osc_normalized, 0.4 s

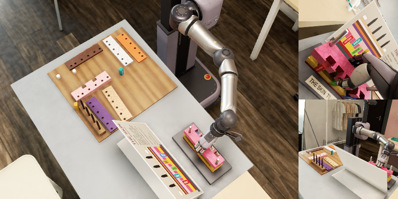R 593 -415 111, -3 0 -100, 1 -100 -1, 49, tips 12 8 105, 18 69 105, 4 70 105, -10 70 102. Base. Camera 865 -874 1576, -37 24 -90, 58 81 -2

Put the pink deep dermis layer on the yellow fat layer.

[-0.002, 0.004, -0.137, 0.000, 0.000, 0.000, 0.14, 0.000, 0.000, 0.000, 0.000, 0.000, 0.000, 0.000, 0.000, 0.000, 0.000, 0.000, 0.000, 0.000, 0.000, 0.000]
